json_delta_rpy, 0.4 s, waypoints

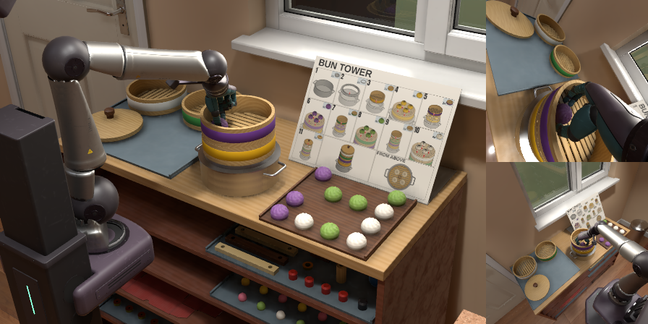R 463 -61 172, 5 -8 -100, 80 60 -1, 47, tips 15 16 124, 24 78 125, 6 77 125, -10 41 60, -21 40 54. Base. Camera -808 -1115 1045, 68 52 -52, 59 -81 -5

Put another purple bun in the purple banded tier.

{"arm": {"position": {"x": -13.8, "y": -47.6, "z": 51.1}, "rotation": {"roll": 0.0, "pitch": 0.0, "yaw": 0.6}, "grip": 0.63, "thumb": {"thumb_x": 0.0, "thumb_y": -6.3, "thumb_z": -0.1}, "index": {"index_x": 0.1, "index_y": 6.9, "index_z": -0.1}, "middle": {"middle_x": 0.0, "middle_y": 7.6, "middle_z": -0.1}, "ring": {"ring_x": 0.0, "ring_y": -1.3, "ring_z": 4.4}, "little": {"little_x": -0.1, "little_y": 0.0, "little_z": 3.1}}, "base": {"forward": 0.0, "left": -0.1, "turn_left": 0.0}}
